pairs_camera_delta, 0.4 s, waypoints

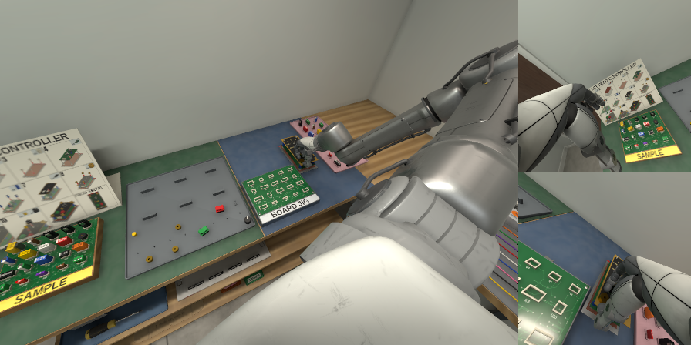R 183 -49 816, 0 66 75, -40 -69 61, 14, tips 16 29 122, 18 72 123, 7 47 80, -11 43 71. L -600 63 236, 0 66 75, 63 58 -51, 104, tips 9 10 133, 25 -112 135, 6 -113 135, -11 -113 131. Base. Head -39 48. Camera 636, 0 -66 -75

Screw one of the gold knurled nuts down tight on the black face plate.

R: position x=+0 y=+1 z=+0 rotation rx=-0.2 ry=-19.1 rz=-21.0 grip=+1 thumb thumb_x=+0 thumb_y=-1 thumb_z=+0 index index_x=+0 index_y=+0 index_z=+0 middle middle_x=+0 middle_y=+1 middle_z=-2 ring ring_x=+0 ring_y=+0 ring_z=-1 | L: rotation rx=+0.0 ry=+0.0 rz=+0.0 | base forward=+0 left=+0 turn_left=+0.0 | head pan=+0.1 tilt=+0.0
